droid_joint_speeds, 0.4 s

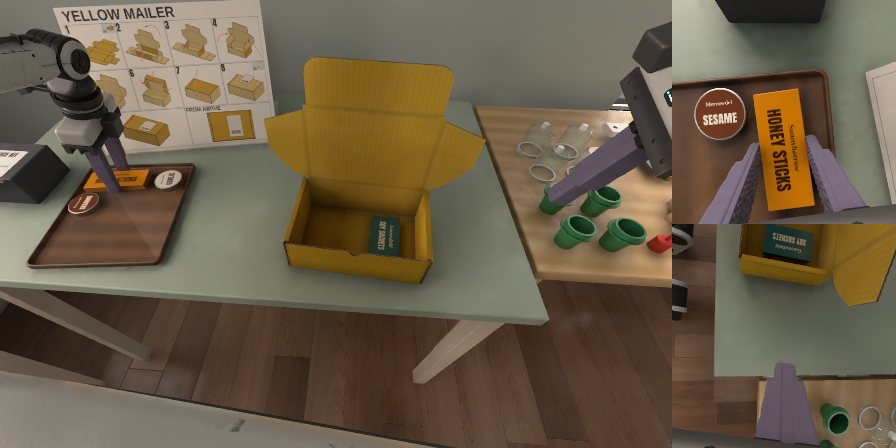R joints 122 59 -112 110 105 -78 -40, 462 -252 188, 18 13 -98, 98 -3 17, 0. L joints 95 48 -119 47 98 -76 102, 545 556 23, -5 20 -98, 97 23 0, 49. Torso joints 300. Base. Head 8 53. Camera 144 11 481, 60 9 -80, 15 -99 0

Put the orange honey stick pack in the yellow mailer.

[-0.01, 0.00, 0.00, 0.00, 0.00, 0.01, 0.00, 1.00, 0.62, 0.23, -0.05, 0.78, -0.14, -0.35, 0.01, 0.64, 0.002, 0.000, 0.000, 0.000, 0.00, 0.00]
